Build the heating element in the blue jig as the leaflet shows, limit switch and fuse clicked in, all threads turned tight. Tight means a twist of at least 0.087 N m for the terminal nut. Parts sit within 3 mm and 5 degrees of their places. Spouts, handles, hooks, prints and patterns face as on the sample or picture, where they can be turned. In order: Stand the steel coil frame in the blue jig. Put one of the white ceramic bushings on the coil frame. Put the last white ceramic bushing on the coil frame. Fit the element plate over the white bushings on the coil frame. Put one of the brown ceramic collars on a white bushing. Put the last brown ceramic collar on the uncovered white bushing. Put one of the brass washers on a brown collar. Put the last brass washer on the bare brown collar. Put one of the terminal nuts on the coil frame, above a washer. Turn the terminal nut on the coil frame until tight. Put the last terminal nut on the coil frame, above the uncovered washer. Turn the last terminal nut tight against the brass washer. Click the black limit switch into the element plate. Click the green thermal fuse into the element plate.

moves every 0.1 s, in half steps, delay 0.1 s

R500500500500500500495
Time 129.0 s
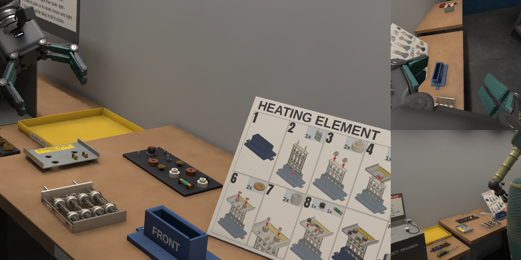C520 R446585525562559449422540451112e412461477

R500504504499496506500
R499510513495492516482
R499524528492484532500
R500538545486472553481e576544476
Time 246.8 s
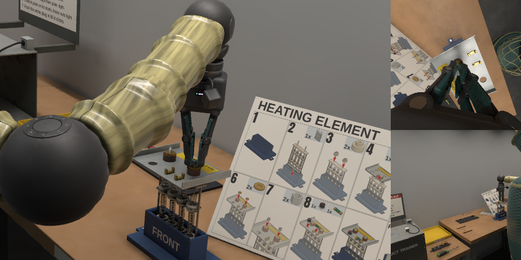C520 R510606521501600500400501509009e468570410

hold
hold
R496498500500486500500
R493498500500464500500
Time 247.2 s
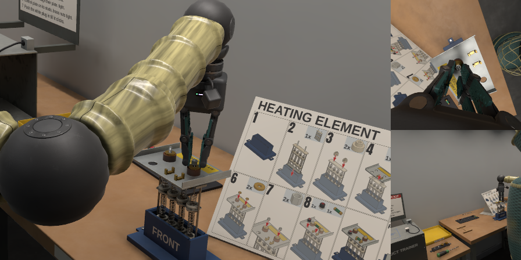C520 R510606521501600500400501508017e468570410

R491498499501438498500
R488498497501412498500e497504493
R487498494500400500500e497506493
R488500493500398500500e497506493
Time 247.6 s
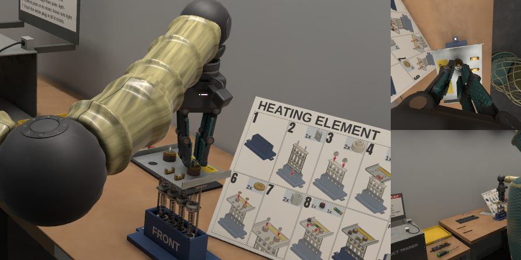C520 R508605520501600501410501456017e467571409

R489500491501400498500e494506487
R490498489501400498500e494506487
R493498489500400500500
R496500488500400500500
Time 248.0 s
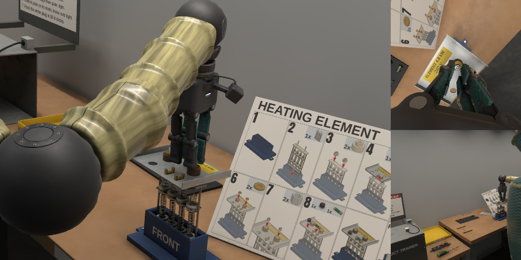C520 R506605518500600501465501406017e466572406

R498500487501400498500e495502490
R501498487501400498500e497508493
R505498489500400500500e498504496
R506500490500400500500e498498496
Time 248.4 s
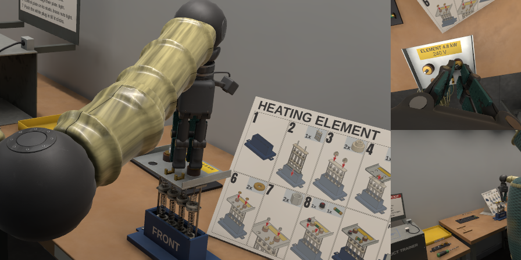C520 R506605515499600501530501405017e465572405

R508500491501400498500e497504493
R510496492501398498500e500502500
R510498495500398500500e502504504
R513500498500400500500
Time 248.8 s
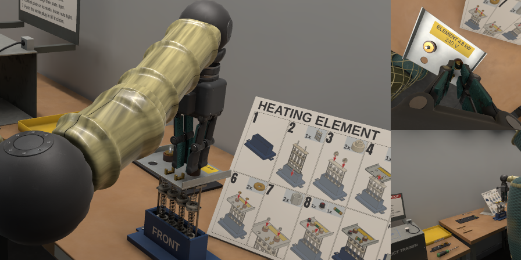C520 R508605513499600500592501460017e465573404

R513500501501400498500
R512500503501400498500
R511498505501400498500e505504510
R511498509501400498500e505508510
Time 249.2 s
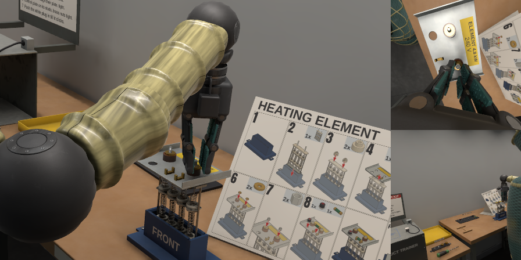C520 R511605513499600500594501534017e466573406

R511500509501400498500e505504510
R508498510499400497500e505500510
R506498513499400497500e506498513
R502498515500398500500e508500517
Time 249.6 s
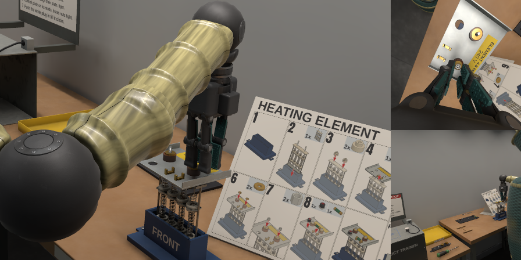C520 R513605515500600499545501589017e467573408

R499500516500396500500e506502513
R499500513501404498500e503502507
R496498510501422498500e503502507
R497496508500448500500
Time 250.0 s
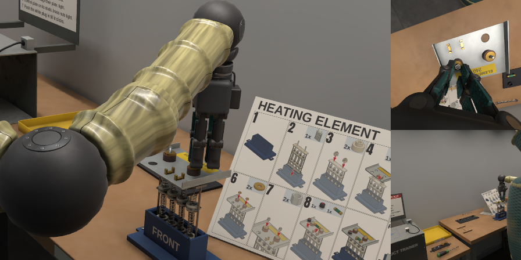C520 R514606517500600499481501598017e468573410

R497498505500476500500
R498500503500494500484
hold
R500500500
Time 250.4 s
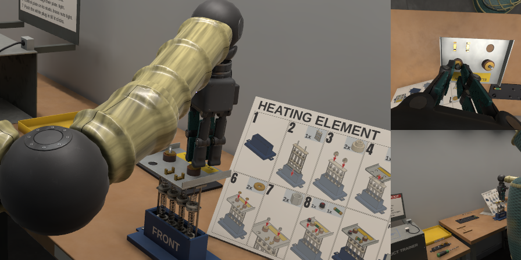C520 R513605518500600500458501591010e468573411

hold
R498500499500512500500
R500500496500534500500
R501500494500560500500
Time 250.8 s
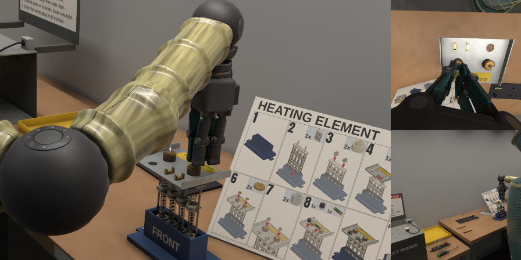C520 R513605518501600500464501593009e468573410

R500500488497584501500e497500493
R498500487497598501500e497504493
R497500486500602500500e494504487
R494500487500600500500e494502487
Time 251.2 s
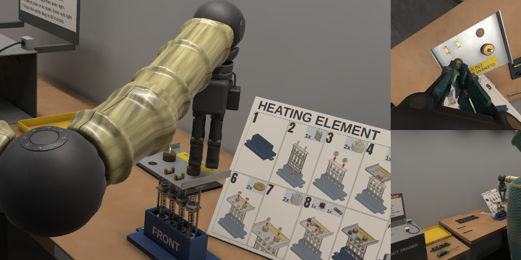C520 R514605516500600499528501596009e467573408

R490500489499600502500e495498490
R489500491499600502500e495494490
R488500493499600502500e495498490
R487500494499600502500e497502493
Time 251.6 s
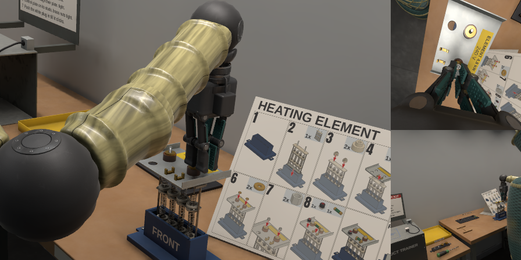C520 R512605513500600500586501551009e466573406

R487500499499600502500e498500496
R486500500499600502500e497500493
R485500502499600502500e498500496
R485500505499600502500e498494496
